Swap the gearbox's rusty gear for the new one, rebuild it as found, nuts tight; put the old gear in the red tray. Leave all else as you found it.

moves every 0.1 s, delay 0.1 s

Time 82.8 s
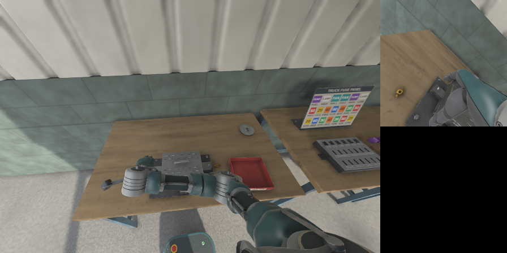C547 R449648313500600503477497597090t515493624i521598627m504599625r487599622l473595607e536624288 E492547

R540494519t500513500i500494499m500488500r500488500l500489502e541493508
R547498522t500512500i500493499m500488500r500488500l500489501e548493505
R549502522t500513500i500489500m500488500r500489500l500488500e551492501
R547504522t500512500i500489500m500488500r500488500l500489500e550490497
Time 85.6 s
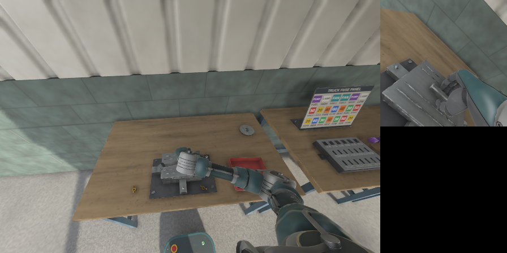C547 R486659331500600503477497597022t515528624i521565625m504565625r487565622l472568609e573618284 E492547

Rt500503500i500499500m500495500r500494500l500494500
Rt500503501m500498500r500494500l500494500
Rt500503501i500501500m500501500r500494500l500494500
Rt500504500r500499499l500494500
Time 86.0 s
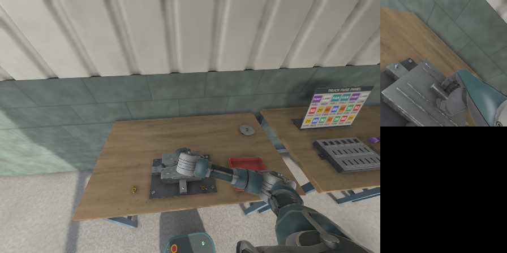C547 R486660331500600503477497597017t515531625i521564626m504562626r487558623l472559609e573618283 E492547

Rt500506500l500494500
Rt499506500
Rt499505500m500499500l501499500
Rt500502500i500498500r500499500l501501499
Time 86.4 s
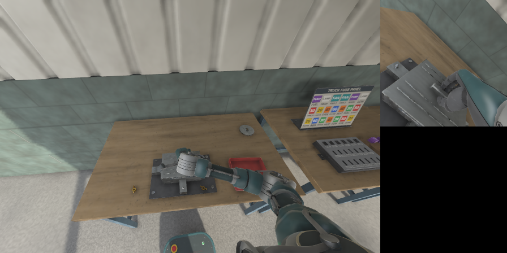C547 R486660331500600503477497597013t515536625i521565626m504563626r487559622l472555610e573618284 E492547

Rt502517493i500490497m500495498r501497499l501504499
Rt504532484i499481493m501490496r501495498
Rt506542474i499475489m501487494r501492497
Rt506540475r501493497l500499500
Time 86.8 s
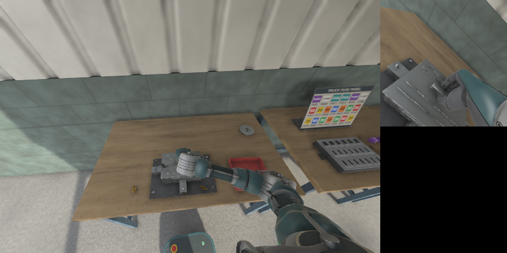C547 R486660331500600503477497597008t516539624i520563625m504561625r487559622l473559609e573618284 E492547

Rm500487494
Rt505539476
Rl500499500
Rl500499500
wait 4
Rr499502500
Rr499503500
Rr499503500
hold
